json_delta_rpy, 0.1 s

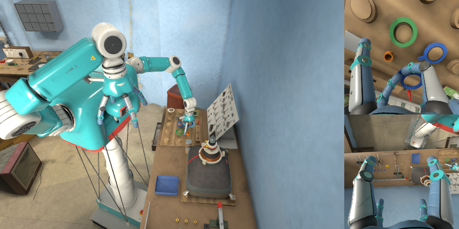R 365 -245 1418, 0 0 -100, 48 88 1, 126, tips 0 -73 123, 72 0 123, 0 72 123, -72 0 123. L 334 436 772, -1 0 -100, -100 -7 1, 5, tips 0 9 111, 82 0 119, 0 -10 111, -87 0 116. Base. Camera 706 -630 1806, -33 70 -63, 91 42 -1

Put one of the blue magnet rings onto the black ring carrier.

{"left": {"position": {"x": -4.9, "y": 3.6, "z": 0.0}, "rotation": {"roll": 0.0, "pitch": 0.0, "yaw": -0.3}, "grip": 0.00}}
